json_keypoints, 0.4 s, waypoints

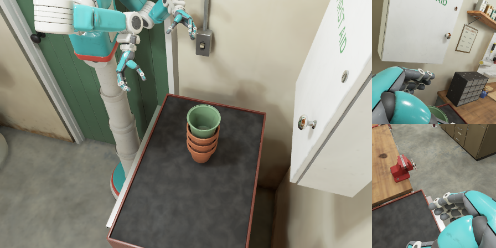R 241 -303 425, 63 -44 -64, -75 -55 -37, 42, tips 10 5 82, 14 56 83, 3 58 83, -8 58 80, -19 60 71. L 335 -102 457, -19 -94 -28, -96 24 -14, 63, tips 10 8 81, 14 -69 82, 3 -70 83, -8 -70 80, -19 -69 68. Camera 470 -858 1015, -9 59 -80, 99 15 0
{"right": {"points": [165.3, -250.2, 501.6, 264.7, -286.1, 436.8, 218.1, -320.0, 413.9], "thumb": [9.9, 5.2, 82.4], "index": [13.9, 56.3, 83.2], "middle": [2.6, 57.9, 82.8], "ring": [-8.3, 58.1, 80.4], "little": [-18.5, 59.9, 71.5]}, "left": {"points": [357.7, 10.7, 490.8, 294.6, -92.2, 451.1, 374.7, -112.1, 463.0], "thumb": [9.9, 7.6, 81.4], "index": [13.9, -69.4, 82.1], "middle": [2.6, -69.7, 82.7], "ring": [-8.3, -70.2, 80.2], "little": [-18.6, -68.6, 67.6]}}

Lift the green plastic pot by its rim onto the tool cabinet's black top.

{"right": {"points": [185.9, -253.8, 497.7, 269.4, -291.1, 418.6, 245.8, -295.4, 401.3], "thumb": [12.0, 34.1, 75.3], "index": [13.9, 41.5, 81.2], "middle": [2.6, 47.7, 81.7], "ring": [-8.3, 53.1, 80.4], "little": [-18.5, 54.9, 72.4]}, "left": {"points": [357.5, 10.5, 490.6, 294.5, -92.5, 451.0, 374.6, -112.3, 463.0]}}
